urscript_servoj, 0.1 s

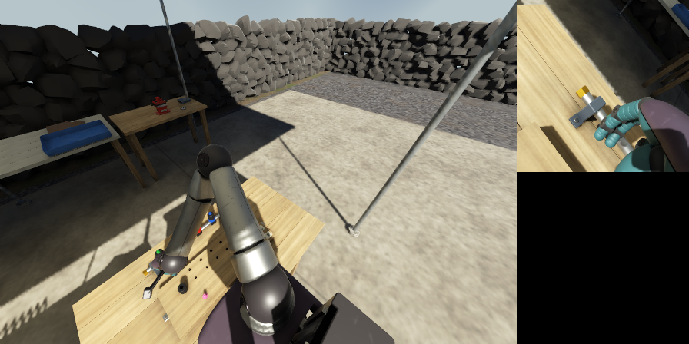R joints 19 62 46 125 38 -44 -65, 444 171 95, -1 -3 -100, 94 34 -2, 48, tips 15 15 124, 24 78 125, 6 78 125, -10 40 66, -21 39 60. Torso joints 847. Base. Camera 0 94 887, 51 -53 -68, -72 -69 0
servoj([0.3247, 1.0792, 0.8004, 2.1734, 0.6664, -0.7604, -1.1322])
rq_move(127)
set_thumb([0.015, 0.015, 0.124])
set_index([0.024, 0.078, 0.125])
set_middle([0.006, 0.078, 0.125])
set_ring([-0.010, 0.040, 0.066])
set_little([-0.021, 0.039, 0.060])
set_torso([0.847])
set_base([0.000, 0.000, 0.0000])

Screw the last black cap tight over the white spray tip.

servoj([0.4441, 1.0522, 0.7416, 2.1494, 0.3282, -0.2889, -1.4007])
set_index([0.024, 0.079, 0.125])
set_little([-0.021, 0.039, 0.059])
